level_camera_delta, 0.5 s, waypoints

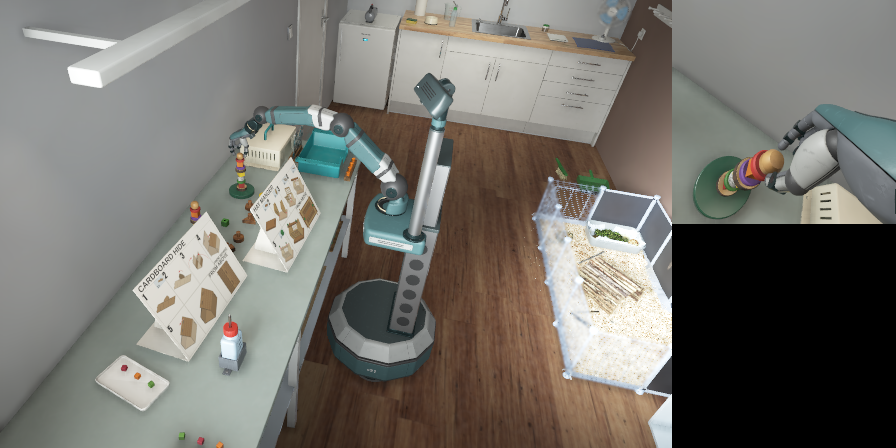R -360 1089 1928, 0 100 -1, -95 0 32, 22, tips 11 20 124, 17 71 125, 6 44 74. Base. Camera 2074, 5 60 80, 100 -8 0

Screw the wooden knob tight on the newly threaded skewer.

R507500492500499500504t505498500i499505500m500500501 B500500500
